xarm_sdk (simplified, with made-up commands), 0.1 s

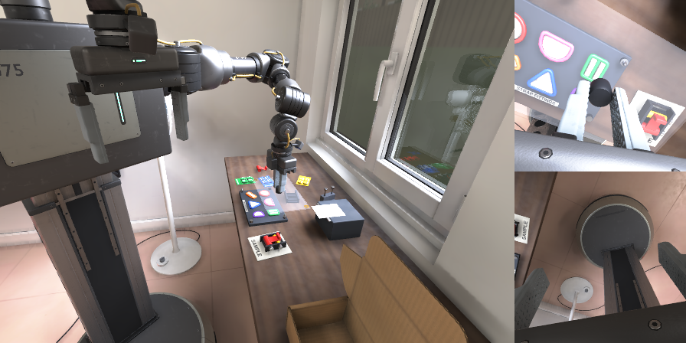R 315 34 429, 0 0 -100, 0 -100 0, 110. L 236 493 125, 0 0 -100, 93 -37 0, 23. Base. Camera 655 -116 555, -58 68 -45, 75 66 2
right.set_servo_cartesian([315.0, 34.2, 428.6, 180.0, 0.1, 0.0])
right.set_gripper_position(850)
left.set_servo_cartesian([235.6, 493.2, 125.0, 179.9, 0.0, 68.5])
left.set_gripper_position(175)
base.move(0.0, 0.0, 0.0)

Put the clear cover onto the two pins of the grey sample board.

right.set_servo_cartesian([315.4, 33.9, 428.6, 180.0, 0.0, 0.0])
left.set_servo_cartesian([178.5, 498.8, 85.8, 180.0, 0.1, 68.1])
left.set_gripper_position(0)
base.move(0.3, 0.0, 0.0)
